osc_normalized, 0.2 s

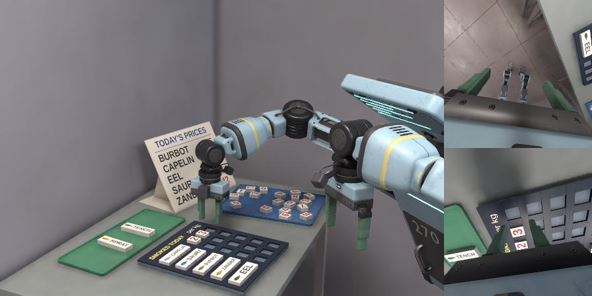R 546 -494 67, 0 0 -100, -66 75 0, 46. L 428 62 249, 0 0 -100, 0 -100 0, 110. Base. Camera 1025 956 741, -32 -90 -28, -94 33 0

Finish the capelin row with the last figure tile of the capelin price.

[-0.277, -0.147, 0.033, -0.003, -0.003, -0.076, 0.16, 0.000, 0.000, 0.000, 0.000, 0.000, 0.000, -1.00, 0.000, 0.000, 0.000]
